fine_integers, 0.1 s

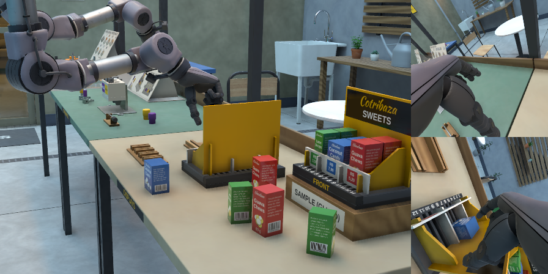R 480 -356 169, 6 -44 -90, 100 3 5, 50, tips 15 2 125, 24 91 126, 5 44 74, -11 40 66, -27 38 59. L 687 99 252, 23 -4 -97, -83 -54 -17, 96, tips 15 12 123, 26 -105 124, 5 -106 125, -16 -106 122, -40 -102 103. Base. Camera -436 -1341 460, 65 72 -25, 74 -67 1
48005,-35601,16884,19259,19623,-3944,5022,1470,190,12467,2448,9067,12585,500,4358,7430,-1132,4015,6568,-2713,3800,5934,68700,9871,25179,-26714,14723,-3431,9600,1503,1197,12309,2592,-10542,12444,500,-10619,12530,-1612,-10640,12166,-3973,-10203,10318,0,0,0

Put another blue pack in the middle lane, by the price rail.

45277,-35285,16784,17464,21025,-3487,5035,1483,221,12461,2394,9093,12581,500,4363,7367,-1151,4013,6579,-2740,3794,5944,68682,9857,25170,-26691,14742,-3431,9600,1500,1195,12310,2592,-10540,12445,500,-10616,12531,-1612,-10641,12165,-3972,-10202,10319,17,19,3
